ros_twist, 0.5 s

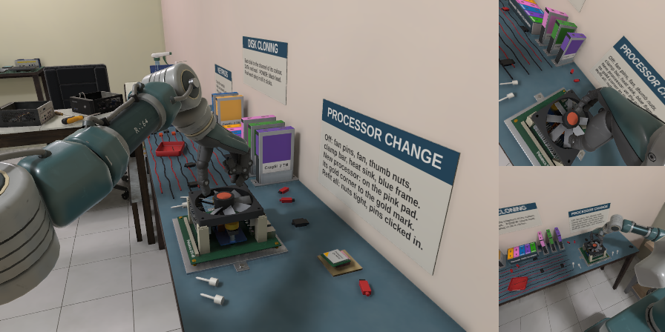R 556 -157 127, -2 2 -100, 95 31 -2, 57, tips 15 10 124, 24 81 125, 6 81 125, -10 40 66, -22 39 59. Base. Camera 371 -773 429, 34 86 -38, 93 -37 -1

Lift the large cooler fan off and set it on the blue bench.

twist: {linear: {x: 0.004, y: 0.013, z: -0.005}, angular: {x: -0.03, y: -0.02, z: -0.04}}
gripper: {position: 0.054}
thumb: {thumb_x: 0.000, thumb_y: -0.001, thumb_z: 0.000}
index: {index_x: 0.000, index_y: 0.000, index_z: 0.000}
middle: {middle_x: 0.000, middle_y: 0.001, middle_z: 0.001}
ring: {ring_x: 0.000, ring_y: 0.000, ring_z: 0.000}
little: {little_x: 0.000, little_y: 0.000, little_z: 0.000}
cmd_vel: {linear: {x: 0.000, y: 0.000}, angular: {z: 0.000}}
